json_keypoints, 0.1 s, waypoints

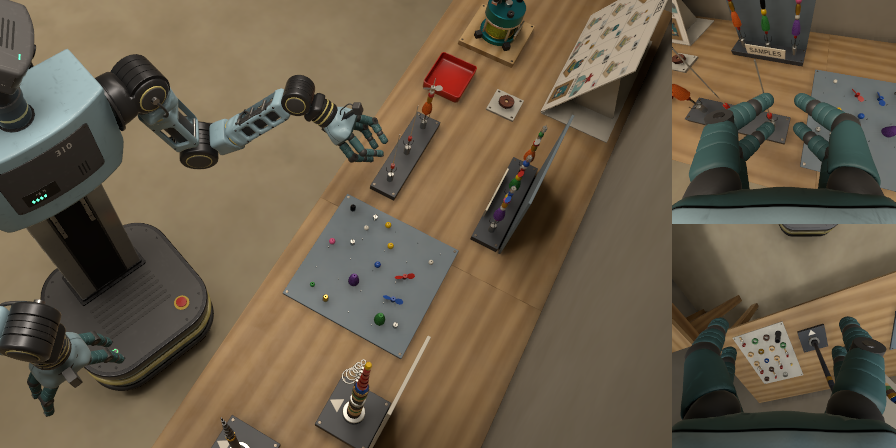R 500 -172 1132, 0 0 -100, 0 100 0, 112, tips 19 -66 131, 19 66 131, -19 66 131, -19 -66 131. L 410 604 957, 71 45 -54, 53 -85 0, 20, tips 19 18 132, 19 -18 131, -19 -19 131, -19 19 131. Base. Camera 966 -86 2239, -32 34 -88, 66 75 5
{"right": {"points": [499.9, -172.1, 1251.6, 499.5, -238.1, 1131.7, 499.5, -106.4, 1131.5], "thumb": [18.6, -65.8, 131.2], "index": [18.6, 65.7, 131.2], "middle": [-18.6, 65.7, 131.2], "ring": [-18.6, -65.7, 131.2]}, "left": {"points": [325.1, 549.6, 1022.2, 421.2, 586.6, 957.4, 399.8, 620.6, 957.6], "thumb": [18.6, 18.1, 131.5], "index": [18.6, -18.3, 131.2], "middle": [-18.6, -18.8, 131.0], "ring": [-18.6, 18.9, 131.1]}, "base": [0.0, 0.0, 0.000]}

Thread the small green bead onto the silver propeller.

{"right": {"points": [499.6, -172.9, 1251.5, 499.4, -238.8, 1131.5, 499.4, -107.1, 1131.5]}, "left": {"points": [364.1, 445.8, 991.7, 460.7, 481.7, 926.9, 439.3, 516.3, 926.8], "thumb": [18.6, 18.3, 131.6], "index": [18.6, -18.7, 131.3], "middle": [-18.6, -19.7, 131.1], "ring": [-18.6, 19.8, 131.2]}}
